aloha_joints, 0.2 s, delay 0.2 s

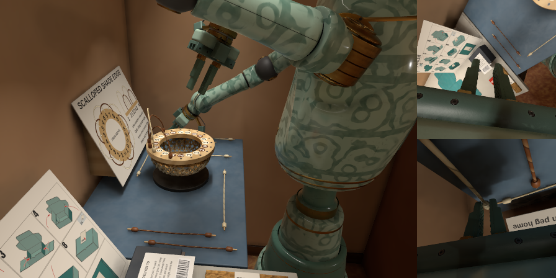R joints 46 29 -69 52 35 -28 -128, 622 -290 31, 68 4 -73, -4 100 2, 11. L joints 117 31 -100 135 138 -127 98, 340 167 404, 31 35 -88, -66 -59 -47, 24. Torso joints 449. Base. Camera 92 882 651, 26 -85 -46, -95 -30 3
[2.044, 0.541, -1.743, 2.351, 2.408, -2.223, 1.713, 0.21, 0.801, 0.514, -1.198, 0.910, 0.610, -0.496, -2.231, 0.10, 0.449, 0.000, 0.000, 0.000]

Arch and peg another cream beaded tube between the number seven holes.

[2.044, 0.542, -1.743, 2.351, 2.407, -2.223, 1.713, 0.21, 0.951, 0.595, -1.234, 1.075, 1.078, -0.906, -2.340, 0.00, 0.449, 0.000, 0.000, 0.000]
